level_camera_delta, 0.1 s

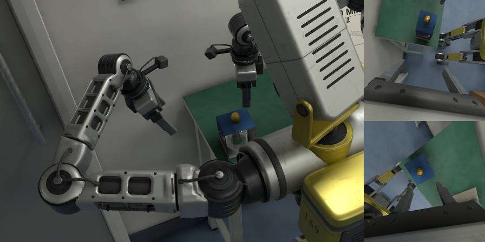R 73 825 887, 0 100 0, 2 0 100, 60. L -136 800 804, 40 91 13, 29 0 -96, 96. Base. Camera 1024, -8 71 70, 99 12 0

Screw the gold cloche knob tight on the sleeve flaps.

done
